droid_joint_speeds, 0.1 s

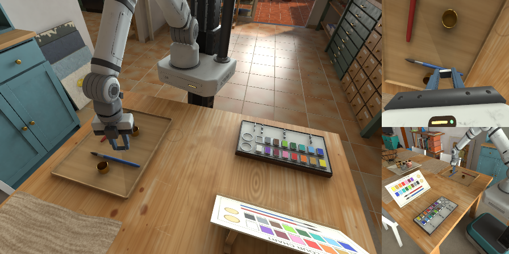R joints -11 41 97 -1 41 -25, 622 104 72, 3 0 -100, -58 81 -2, 29. Torso joints 454. Camera 866 519 574, -62 -36 -70, -52 86 1

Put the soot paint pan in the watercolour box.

[-0.39, -0.19, 0.40, 0.04, -0.24, -0.17, 0.75, 0.000]
